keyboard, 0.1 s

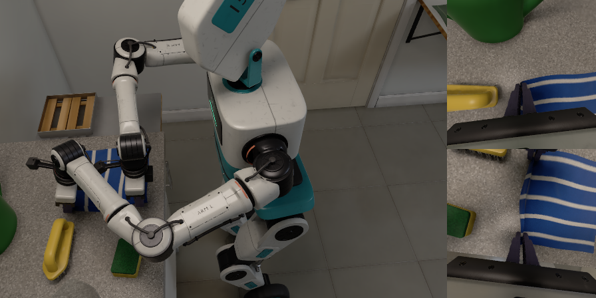R -255 1007 616, -10 99 3, -10 -4 99, 7. L -459 1005 596, -30 95 1, -11 -5 99, 6. Base. Camera 1021, -1 78 63, 100 1 0

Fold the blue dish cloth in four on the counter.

R> w2 x3 L> w2 x3
